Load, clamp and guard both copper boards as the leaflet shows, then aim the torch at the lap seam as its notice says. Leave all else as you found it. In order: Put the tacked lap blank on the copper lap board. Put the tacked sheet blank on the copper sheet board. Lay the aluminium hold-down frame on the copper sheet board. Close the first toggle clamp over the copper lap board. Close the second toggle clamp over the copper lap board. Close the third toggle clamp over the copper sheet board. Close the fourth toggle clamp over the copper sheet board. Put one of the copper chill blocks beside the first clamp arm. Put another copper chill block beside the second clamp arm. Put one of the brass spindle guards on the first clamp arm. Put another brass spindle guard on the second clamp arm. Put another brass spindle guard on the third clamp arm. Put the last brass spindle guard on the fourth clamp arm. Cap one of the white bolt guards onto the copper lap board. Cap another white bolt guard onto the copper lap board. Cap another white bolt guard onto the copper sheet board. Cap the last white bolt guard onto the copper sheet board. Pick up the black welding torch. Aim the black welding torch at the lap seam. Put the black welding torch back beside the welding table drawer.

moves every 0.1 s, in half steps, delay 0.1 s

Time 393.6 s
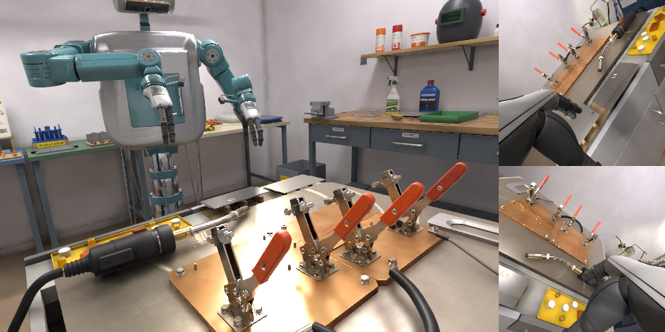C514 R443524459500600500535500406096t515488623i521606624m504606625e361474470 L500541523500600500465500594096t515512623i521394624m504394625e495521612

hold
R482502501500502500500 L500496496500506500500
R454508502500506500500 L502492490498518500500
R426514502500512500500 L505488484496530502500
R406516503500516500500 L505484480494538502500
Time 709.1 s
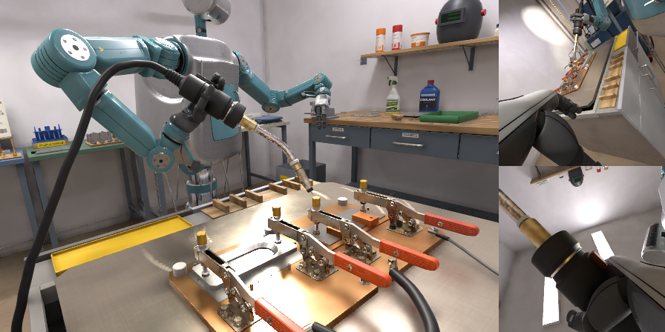C514 R481493424551442437538450577025t514527622i521566623m504566623e407476416 L572538570497598483516518597096t515512623i521394624m504394625e527513643

R447526427562490497500
R445540431562488499500
R443550435562488501500
R445558437562490507500
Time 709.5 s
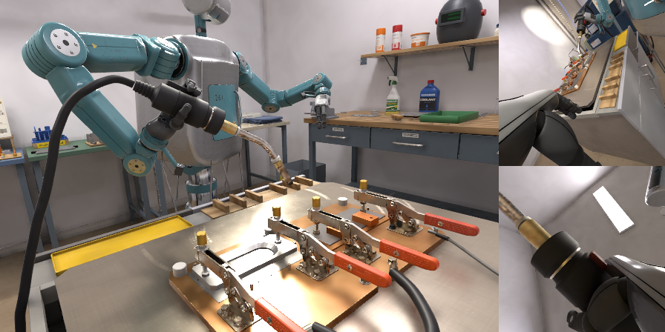C514 R469501409556473422532420551025t513526622i521566623m504566623e401472419 L572538570497598483516518597096t515512623i521394624m504394625e527513643

R447560439563494513500
R449560445563500517500
R450556452561508521500e467464526
R456552458559512523500t501520495i500496500e464458530
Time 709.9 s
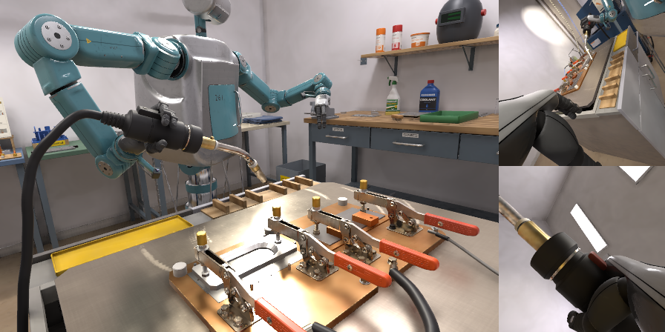C514 R459516396559513420539409514025t513526622i521566623m504566623e397467422 L572538570497598483516518597096t515512623i521394624m504394625e527513643

R460548462559516525500e464452534
R461546468559520527500e470450535
R463544472557522529500e476446533
R467542476557522531500t504521495i499493498m500495499e484448531
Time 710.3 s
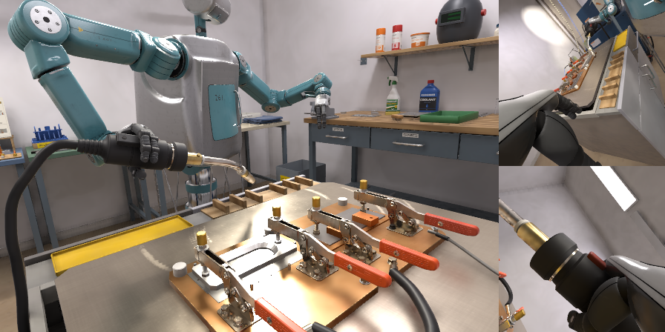C514 R450530388543553427553420473025t513527622i521566624m504566623e391458427 L572538570497598483516517597096t515512623i521394624m504394625e527513643

R471540479555522531500e489452527
R473540483555522531500
R475540487555522531500
R474542491555520531500
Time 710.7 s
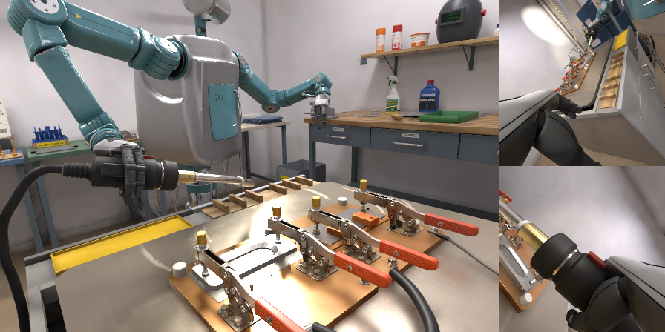C514 R443541383517584449560450438024t515527622i521565623m504566623e389450431 L572538570497598483516517597096t515512623i521394624m504394625e527513643

R476542493555518531500
R480544493553516531500
R486546495549514526500
R494556500531508516500
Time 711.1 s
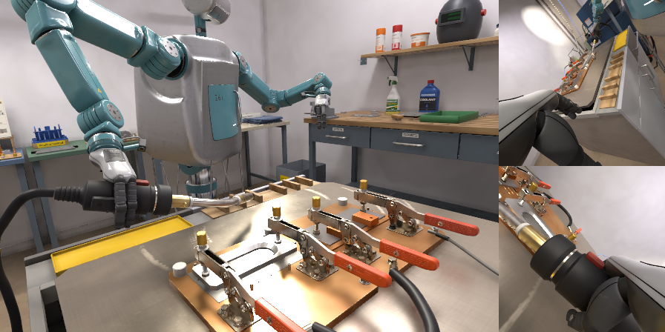C514 R437554383492598483557491419024t515527622i521565623m504567623e396445428 L572538570497598483516517597096t515512623i521394624m504394625e527513643

R498562500
R498550502
R498530500
R502518502
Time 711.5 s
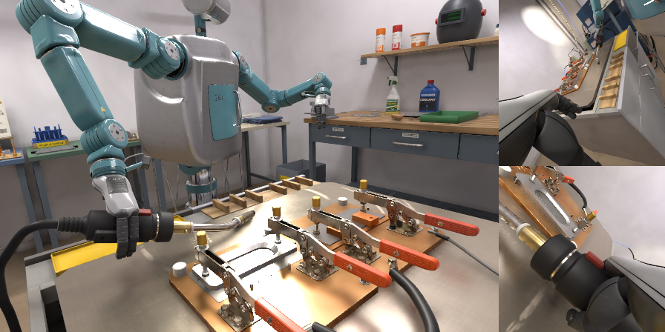C514 R436567383487599493556501417024t516527622i521565623m504567623e402453421 L572538570497598483516517597096t515512623i521394624m504394625e527513643

R502514502500502500500
R500512500
R500512502
R500504502
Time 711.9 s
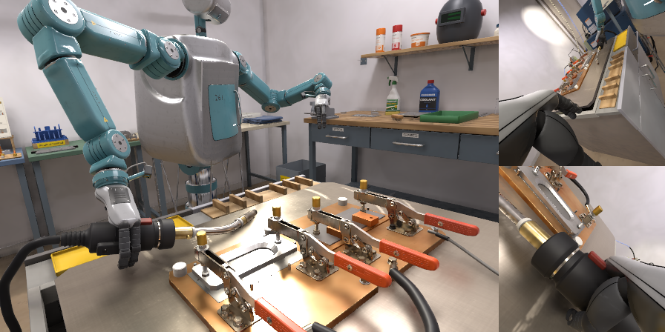C514 R437572383487599493555501417024t516527622i521565623m504567623e402457420 L572538570497598483516517597096t515512623i521394624m504394625e527513643

hold
R500492500500500500500
hold
hold
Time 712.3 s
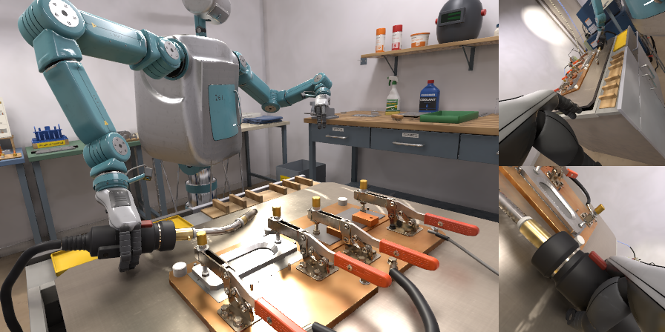C514 R437573383487599493555501417024t516527622i521565623m504567623e403459419 L572538570497598483516517597096t515512623i521394624m504394625e527513643

hold
hold
hold
hold
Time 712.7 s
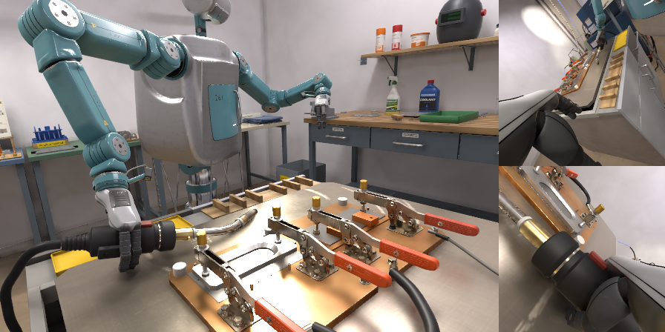C514 R437573383487599493555501417024t516527622i521565623m504567623e403459419 L572538570497598483516517597096t515512623i521394624m504394625e527513643

hold
hold
hold
hold
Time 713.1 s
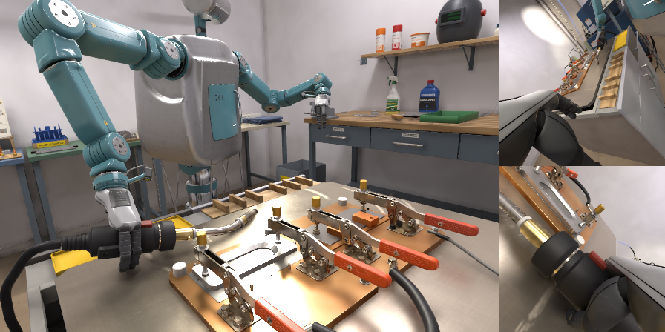C514 R437573383487599493555501417024t516527622i521565623m504567623e403459419 L572538570497598483516517597096t515512623i521394624m504394625e527513643

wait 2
R500500502500500500500t500513497i500496499m500497499
Rt500503500i500499500m500499500
R498498502t500499500i500501500m500501500
Rt500499500i500502500m500501500
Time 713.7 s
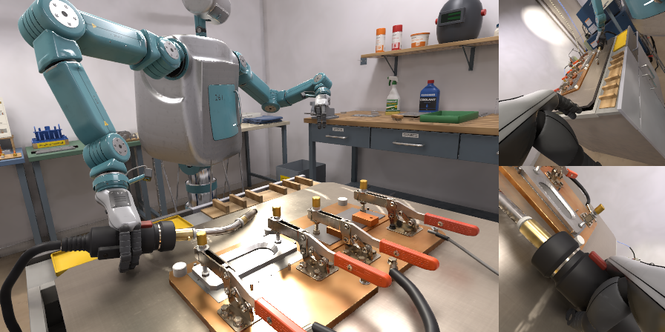C514 R437573383488599492555500417024t516527622i521565622m504567623e403459419 L572538570497598483516518597096t515512623i521394624m504394625e527513643

Rt500499500i500503501m500502500
Rt500499500i500503501m500502500
Rt500495501i500508502m500506500
Rt499486502i500518503m501514501
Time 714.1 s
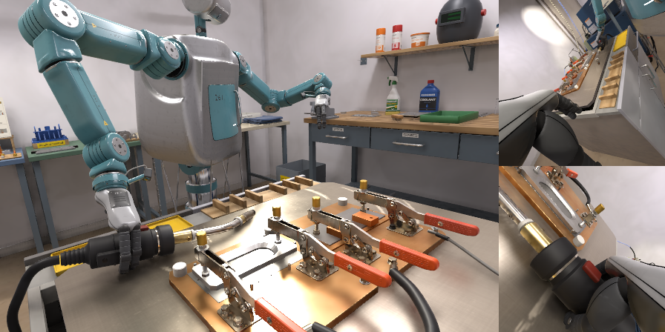C514 R437573383488599493555501417034t516521622i521568622m503572624e403459419 L572538570497598483516518597096t515512623i521394624m504394625e527513643

Rt499481501i499528502m501518501
Rt499478500i499530500m501520501
Rt499486500i500525497m500512501
Rt500496500i500509498m500505500
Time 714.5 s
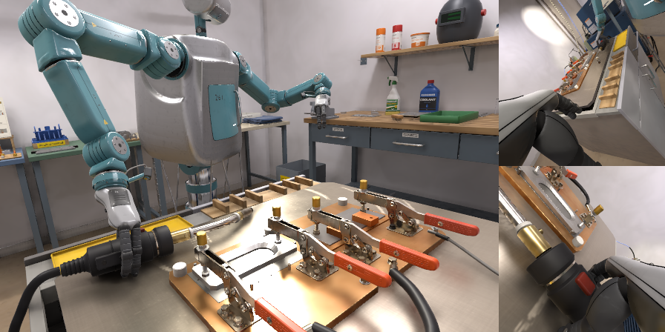C514 R437572383488599492555501417079t515500624i520596625m504592625e402459419 L572538570497598483516518597096t515512623i521394624m504394625e527513643

Rt500502500i501494501
R500498502t500503500i501490502
hold
R500498500
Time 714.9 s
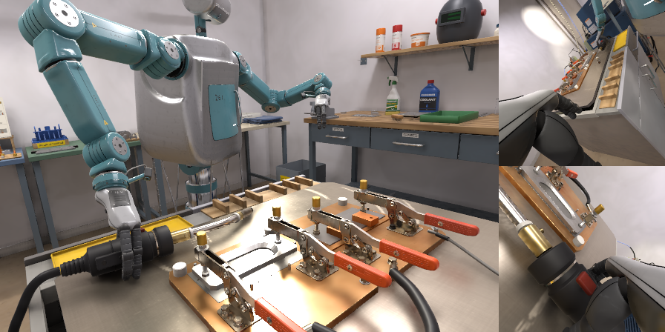C514 R437573383487599493555501417087t515496624i521600625m504596625e403459419 L572538570497598483516518597096t515512623i521394624m504394625e527513643

Ri500499500
hold
R500498500
hold
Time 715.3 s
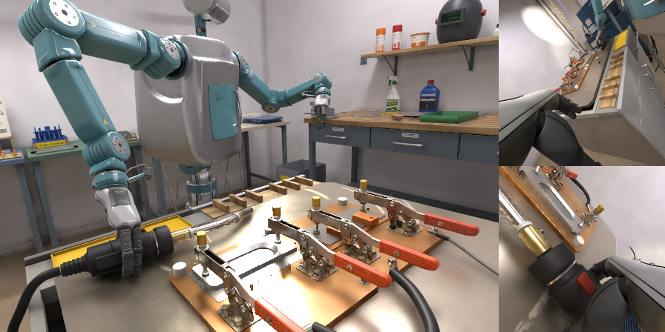C514 R437572383487599493555501417084t515497624i521597625m504596625e402458420 L572538570497598483516518597096t515512623i521394624m504394625e527513643

R500498500
hold
R500492500
R500470500
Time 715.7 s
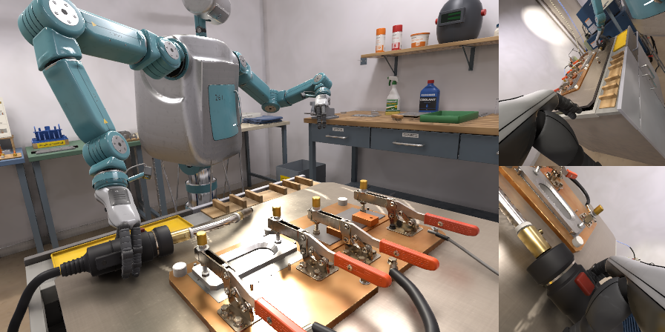C514 R436572383487599493555501417084t515497624i521597625m504596625e402458420 L572538570497598483516518597096t515512623i521394624m504394625e527513643

R500450500
R500440502502500498500e497444518
R498432504502500496500e493438526
R494420506504500492500e484430539
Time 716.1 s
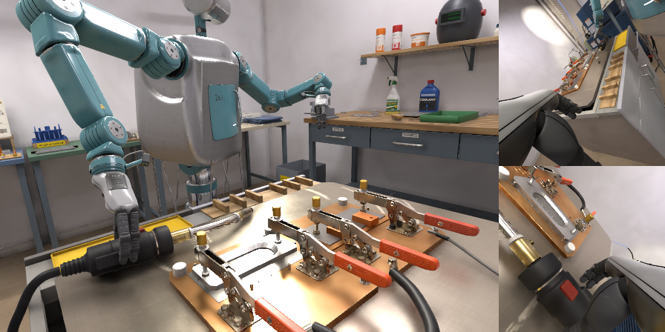C514 R436563383488599493555501417084t515497624i521597625m504596625e401450422 L572538570497598483516518597096t515512623i521394624m504394625e527513643

R492408508507500488500e478426551
R490404510507500488500
R490410510507500488500
R494430506506502490500
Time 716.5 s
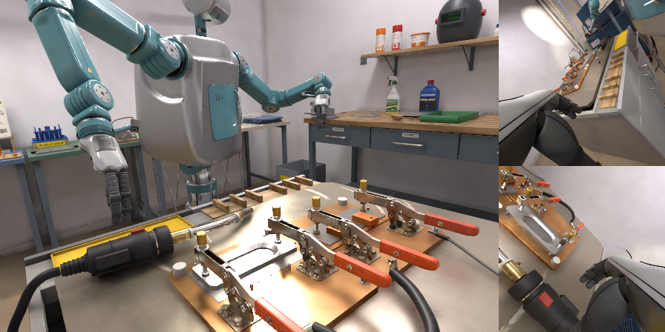C514 R435544385495600496555500417084t515497624i521597625m504596625e397434433 L572538570497598483516518597096t515512623i521394624m504394625e527513643

R496452504504502492500
R498476502502500496500
R498492500
hold
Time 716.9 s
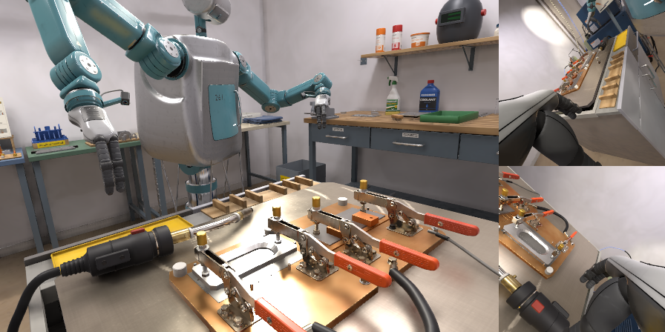C514 R434533386500600499555500416084t515497624i521597625m504596625e394427441 L572538570497598483516518597096t515512623i521394624m504394625e527513643

hold
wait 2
R500502498
hold
hold
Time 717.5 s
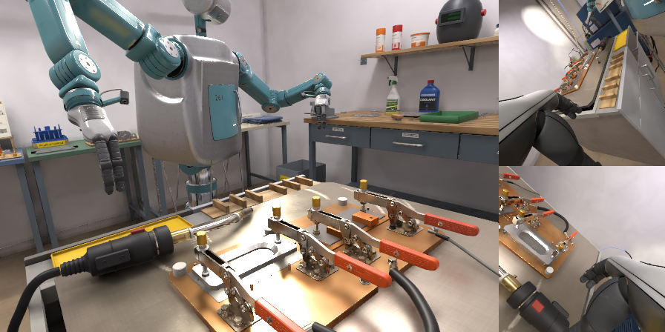C514 R434533386500600500555500416084t515497624i521597625m504596625e394428441 L572538570497598483516518597096t515512623i521394624m504394625e527513643

hold
hold
hold
hold
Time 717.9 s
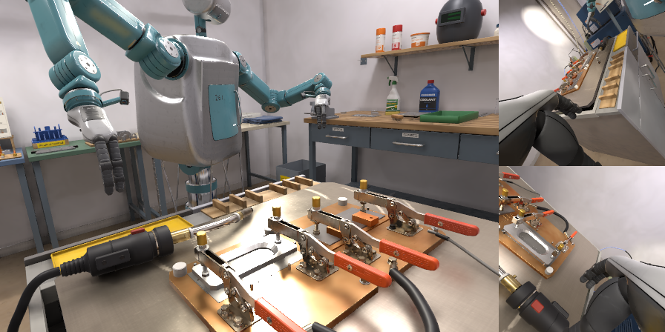C514 R434533386500600500555500416084t515497624i521597625m504596625e394428440 L572538570497598483516518597096t515512623i521394624m504394625e527513643

hold
hold
hold
hold
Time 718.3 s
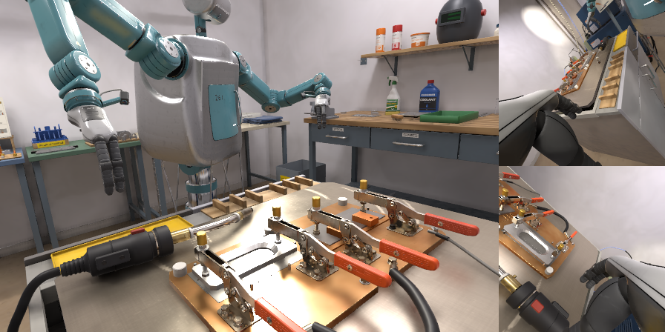C514 R434533386500600500555500416084t515497624i521597625m504596625e394428440 L572538570497598483516518597096t515512623i521394624m504394625e527513643

done
